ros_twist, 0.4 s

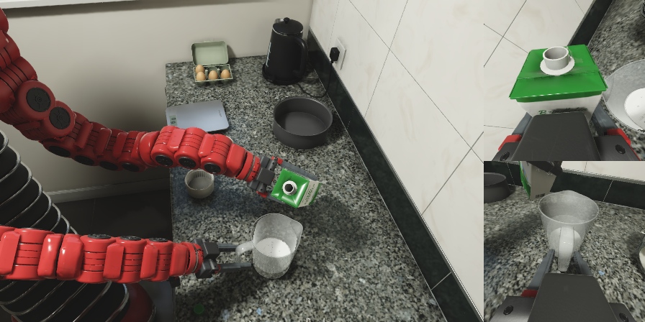R 663 297 86, 45 69 -57, 83 -55 0, 39. L 721 476 207, 83 39 -39, 5 -75 -66, 67. Camera 879 -21 891, -37 54 -75, 81 58 1

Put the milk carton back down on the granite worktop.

right_twist: {linear: {x: 0.000, y: 0.000, z: -0.001}, angular: {x: 0.00, y: 0.00, z: 0.00}}
right_gripper: {position: 0.050}
left_twist: {linear: {x: -0.003, y: 0.029, z: -0.031}, angular: {x: -0.66, y: -0.03, z: 0.00}}
left_gripper: {position: 0.057}
